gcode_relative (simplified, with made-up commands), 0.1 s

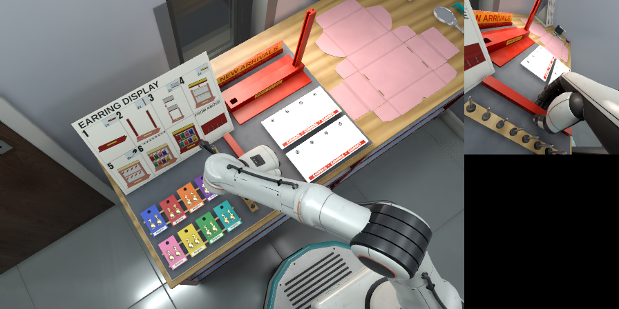R 602 109 32, -1 0 -100, 5 -100 0, 17, tips 21 46 177, 33 85 178, 9 85 177, -14 57 87, -30 57 78. Base. Camera 340 356 1096, 31 -19 -93, -52 -86 0

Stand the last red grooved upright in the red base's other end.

G91 G1 X0.3 Y0.4 Z7.2 A0.0 B0.0 C0.0 S2.4
M100 (ring) -1.0 1.1 -1.5
M100 (little) -1.0 0.3 -1.3
